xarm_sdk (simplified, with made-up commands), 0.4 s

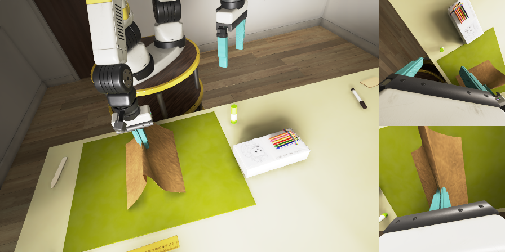R 389 -445 130, 1 0 -100, -70 -72 -1, 2. L 548 -110 315, 0 0 -100, 0 -100 0, 110. Camera 820 -700 663, -46 53 -72, 83 54 -13
right.set_servo_cartesian([388.7, -444.9, 130.5, -179.5, -0.1, -44.2])
right.set_gripper_position(14)
left.set_servo_cartesian([547.9, -110.1, 315.2, -179.9, 0.2, 0.0])
left.set_gripper_position(850)

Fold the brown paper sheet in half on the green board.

right.set_servo_cartesian([388.9, -445.2, 146.5, -179.6, 0.0, -44.2])
right.set_gripper_position(0)
left.set_servo_cartesian([548.0, -110.1, 315.1, -179.9, 0.1, 0.0])
